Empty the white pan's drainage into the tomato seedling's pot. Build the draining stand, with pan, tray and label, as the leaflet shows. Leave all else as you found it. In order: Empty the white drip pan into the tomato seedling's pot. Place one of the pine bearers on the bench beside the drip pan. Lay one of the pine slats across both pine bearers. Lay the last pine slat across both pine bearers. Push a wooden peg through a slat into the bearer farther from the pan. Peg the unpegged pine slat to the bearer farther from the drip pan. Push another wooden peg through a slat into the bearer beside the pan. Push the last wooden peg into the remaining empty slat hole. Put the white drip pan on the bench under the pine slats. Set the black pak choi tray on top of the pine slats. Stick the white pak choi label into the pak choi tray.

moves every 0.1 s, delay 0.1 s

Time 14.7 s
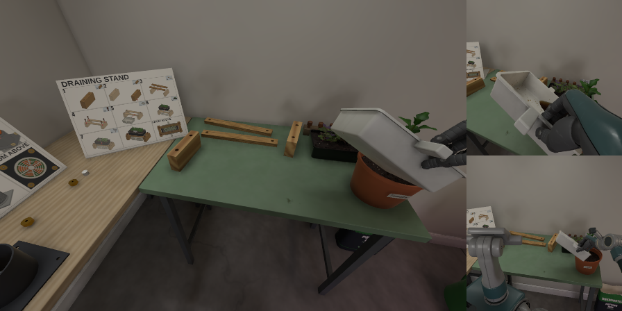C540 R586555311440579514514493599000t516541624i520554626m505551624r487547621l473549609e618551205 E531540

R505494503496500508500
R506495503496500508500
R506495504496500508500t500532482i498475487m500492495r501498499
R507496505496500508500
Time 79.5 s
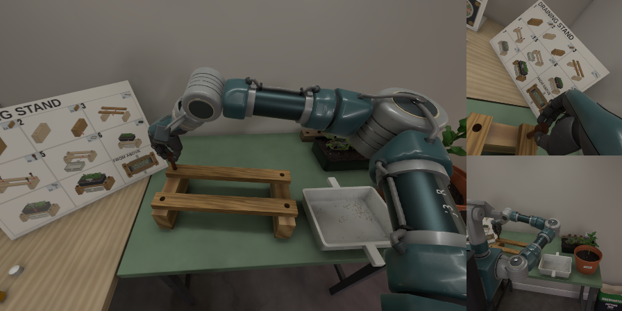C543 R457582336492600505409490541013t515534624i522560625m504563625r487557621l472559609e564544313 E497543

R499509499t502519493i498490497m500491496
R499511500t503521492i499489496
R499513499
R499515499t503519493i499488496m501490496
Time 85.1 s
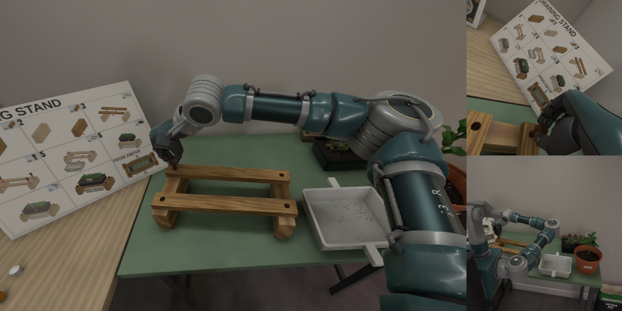C543 R456585337492600505409491541013t515533624i521560625m504562626r487557621l472559609e563545314 E497543

hold
hold
hold
R500500498501500499500
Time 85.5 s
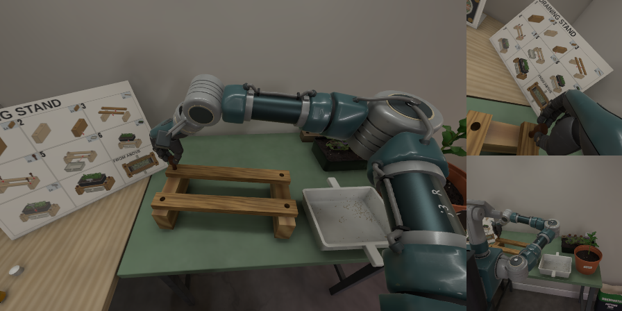C543 R456585337492600505409491541013t515533624i522560625m504562626r487557621l472558609e563545314 E497543

R500501498
R499503498
R499504498500500499500
R499506498t501515495
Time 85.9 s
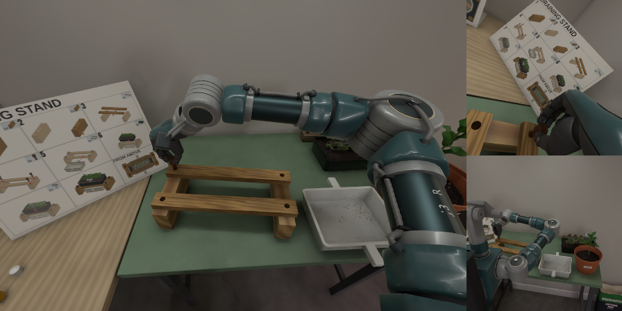C543 R456586337493600506409491541013t515533624i522560625m504562626r487557621l472558609e563545314 E497543

R499508499t502517494i499491497m500491497
R499509499t502520492i499490496m500491496
R499509500t502521492
Rt502520493m501490496
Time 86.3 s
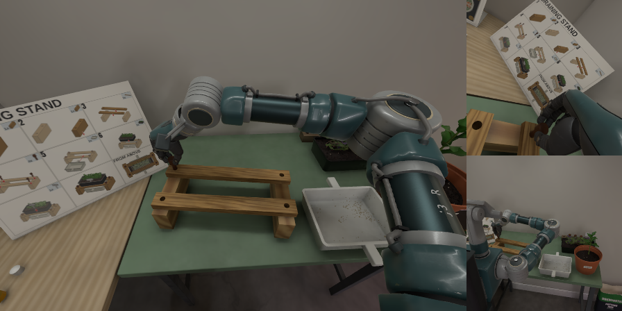C543 R456586337493600506409491540012t515534623i522560625m504562626r487557621l472558609e563546314 E497543

R500507499i499489496
hold
hold
R499504500t500510497i499494498m500495498
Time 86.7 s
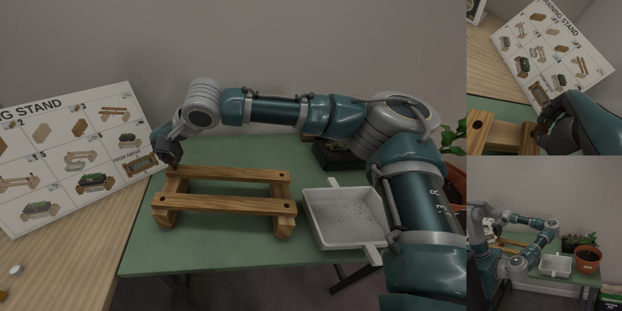C543 R456587337493600506409491541012t516535623i522560625m504562625r487557621l472558609e563546314 E497543

R499502500t499500500i499500500m500499500
R500500500t500499500i500501500m500501500r500501500l500501500
R500499499t500499500i500502500m500502500r500502500l500502500
R500492499t500499500i500502500m500502500r500503500l500503500
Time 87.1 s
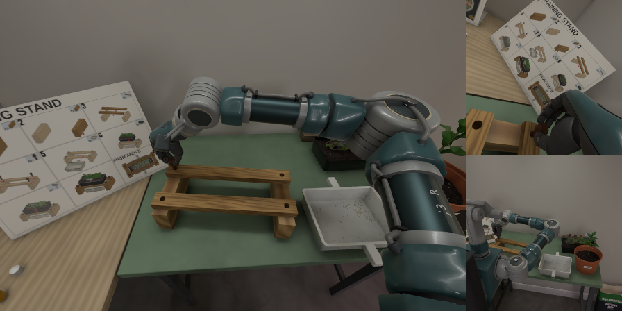C543 R456587337494600506409492540015t516533624i522561625m504563626r487557621l472558609e563546314 E497543

R498486499t500498500i500503500m500503500r500504500l500504500
R493484503t500493500i500506500m500505500r500510500l500510500
R487489506r500510500l500511500
R485496507
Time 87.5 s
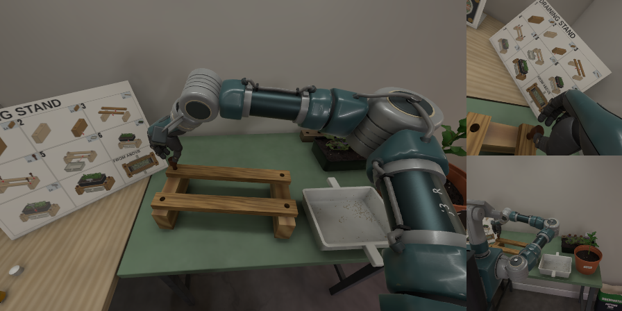C543 R455582337493600506409492541022t516530624i522565625m504567626r487562621l472564610e562544314 E497543

R486501505
R492503503t499499501
hold
Ri499500500
